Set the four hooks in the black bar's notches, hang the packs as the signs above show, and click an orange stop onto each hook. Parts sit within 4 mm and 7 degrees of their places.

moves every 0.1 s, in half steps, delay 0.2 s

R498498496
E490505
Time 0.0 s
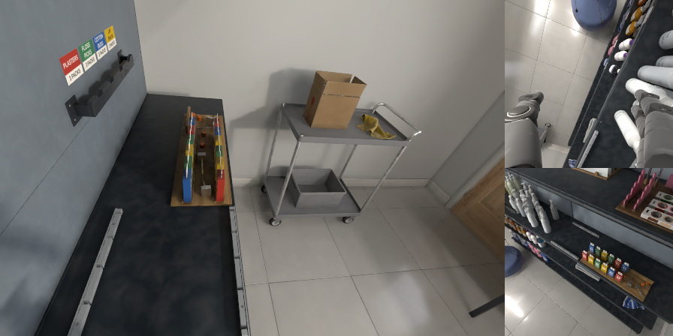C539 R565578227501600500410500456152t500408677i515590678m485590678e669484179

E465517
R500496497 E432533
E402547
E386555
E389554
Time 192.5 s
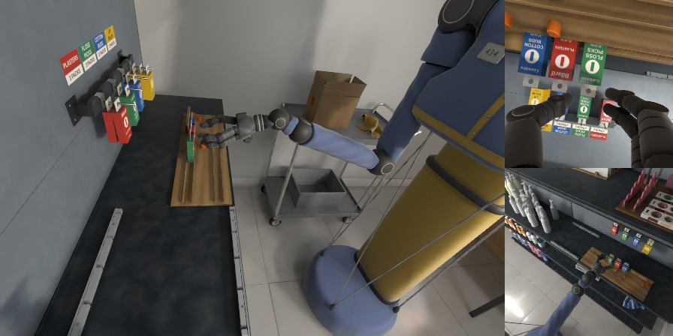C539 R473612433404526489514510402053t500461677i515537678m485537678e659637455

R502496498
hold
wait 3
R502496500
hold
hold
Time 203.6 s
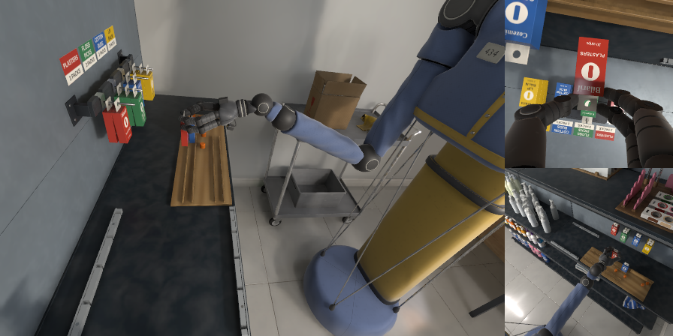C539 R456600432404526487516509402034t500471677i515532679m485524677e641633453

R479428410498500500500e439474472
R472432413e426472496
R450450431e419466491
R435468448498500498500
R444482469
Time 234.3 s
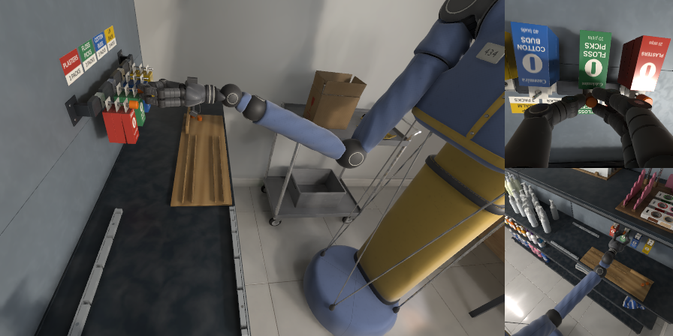C539 R428579429403497478522500403008t500485675i515514677m485516677e616622443

Rt500497500i500502500m500502500
Rt500496499i500503499m500503499
Rt500496499i500504499m500504499
Rt500494500i500507500m500506499
Rt500494501m500504500
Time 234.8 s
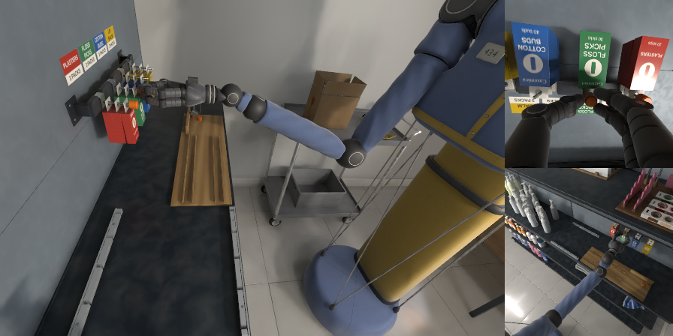C539 R429579429403498477523500403014t500482676i515517677m485519678e616622443

R506498499i500504501m500503501
R522496500i500502501
R544498507500502498500e529512493
R555508527500506488500e535514492
R555522552502508473500e528512499
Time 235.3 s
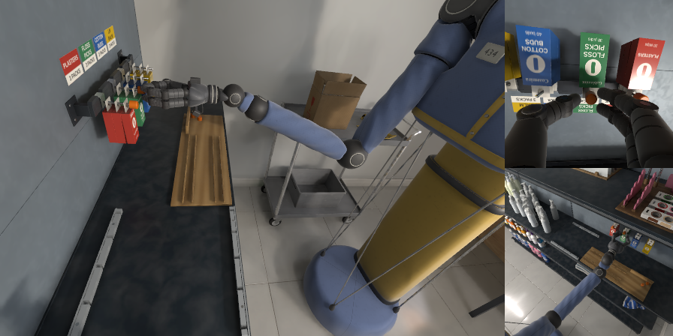C539 R432580430403498477523500403027t500475676i515524678m485525678e618623443

R541534580503514459500e503502508
R528546597505518446500e477494518
R523550604509520442500e456490540
R521550604508518440500
R521548604508514440500
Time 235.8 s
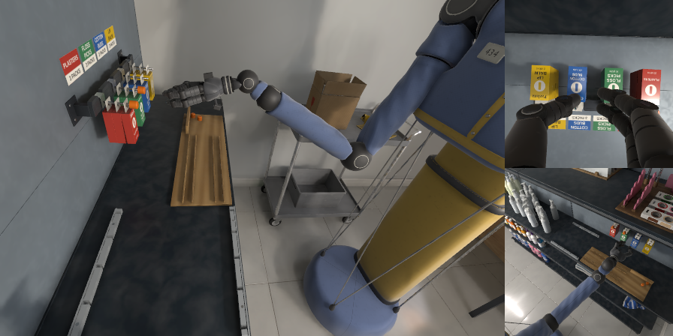C539 R443590449406531489511498401027t500475676i515524678m485525678e623626443

R521548606506510440500
R522548608504508441500
R519548606504506439500
R520550608502504437500
R520550608498502438500
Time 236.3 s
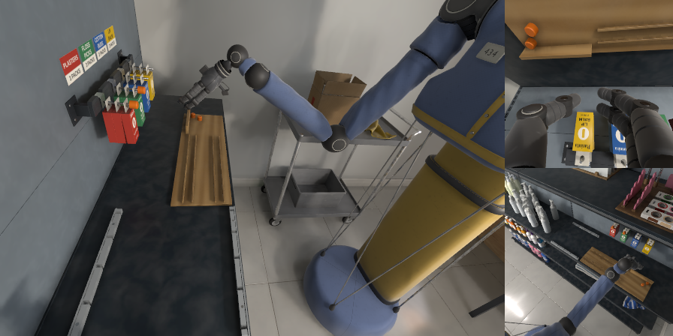C539 R449606478434575500501501400027t500475676i515524678m485525678e607621467

R519550606496502438500
R518548600495502442500
R514532575497502456500
R509516545498502474500
R507504519500502488500
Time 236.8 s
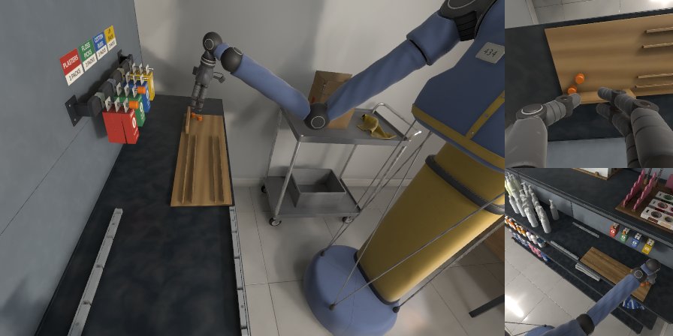C539 R454622506482598498499498400027t500475676i515524678m485525678e587608485

R507500505
R502496500502500498500
hold
hold
hold
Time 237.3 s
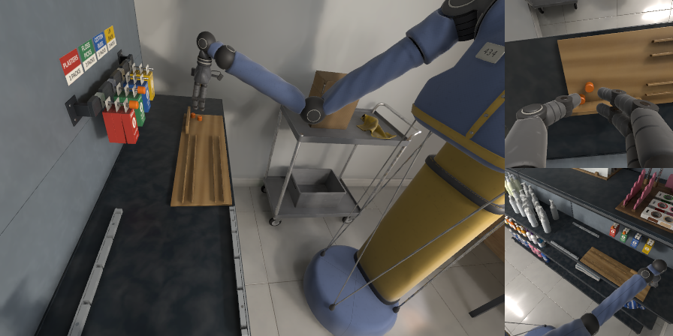C539 R455624510491600498498498400027t500475676i515524678m485525678e582603490

hold
hold
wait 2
R504522499501500494500
R502546502502502488500
R502548502502502488500
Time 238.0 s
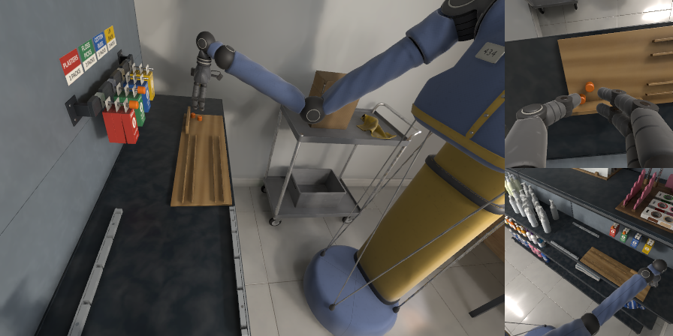C539 R455624510491600499498498400027t500475676i515524678m485525678e582603490

R502536500501500494500
R504528497502500498500
R506520497
R504512499
R502508500
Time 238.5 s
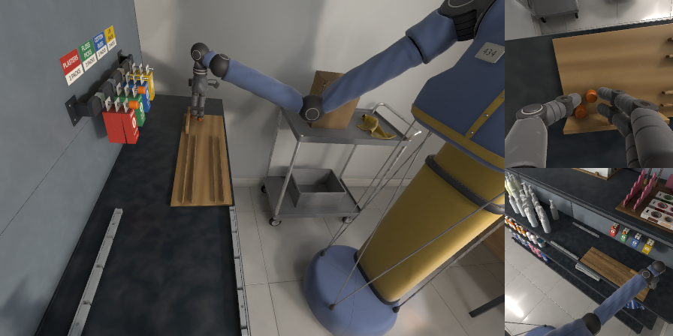C539 R455636510500600500497500400027t500475676i515524678m485525678e581602491

hold
R502498498
R504496497
hold
hold
hold
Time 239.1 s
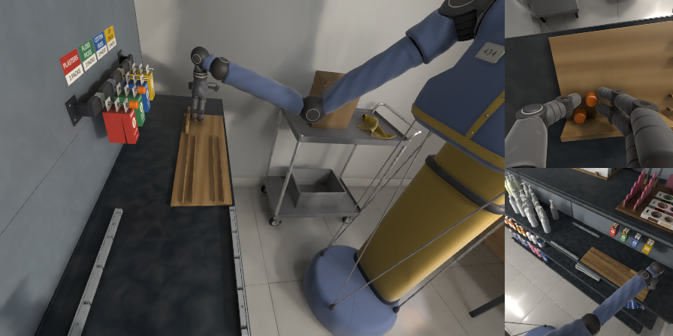C539 R455638511500600500497500400027t500475676i515524678m485525678e581602491

Rt500507500i500492500m500492500
Rt500501500i500499500m500499500
Rt500507498i500494498m500494498
Rt500504500i500495500m500495500
Rt500503501i500496501m500496501
Rt500502501m500497501
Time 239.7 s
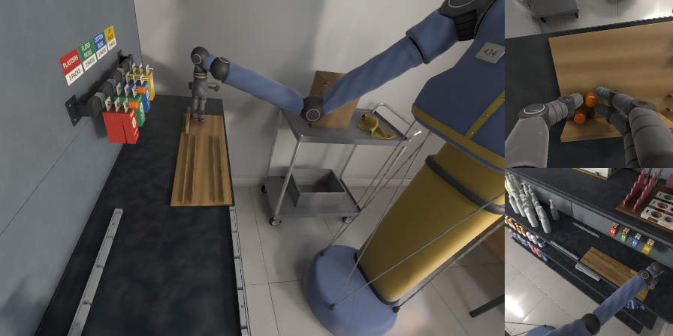C539 R455638510500600500497500400018t500479675i515520677m485520677e582602491

Rt500497501i500496500m500502500
Rt500505498i500496498m500496498
Rt500508497i500494497m500493497
hold
R502484500t500508497i500494498m500493498
